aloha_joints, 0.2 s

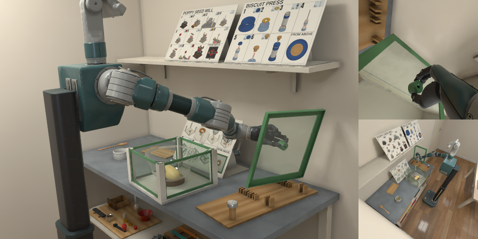R joints 67 22 -96 57 -3 -94 29, 688 -311 244, -9 -99 -13, 100 -9 0, 23, tips 15 28 124, 25 68 125, 6 64 124, -10 43 56, -22 41 51. Torso joints 907. Base. Camera -510 -1212 710, 59 78 -23, 79 -61 -5
[1.166, 0.383, -1.672, 0.991, -0.059, -1.633, 0.500, 0.24, 0.015, 0.028, 0.124, 0.025, 0.068, 0.125, 0.006, 0.064, 0.124, -0.010, 0.043, 0.056, -0.022, 0.041, 0.051, 0.907, 0.000, 0.000, 0.000]

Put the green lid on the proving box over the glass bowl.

[1.171, 0.384, -1.674, 0.998, -0.063, -1.642, 0.489, 0.09, 0.014, 0.044, 0.119, 0.023, 0.057, 0.122, 0.006, 0.058, 0.122, -0.010, 0.043, 0.056, -0.021, 0.041, 0.051, 0.907, 0.000, 0.000, 0.000]
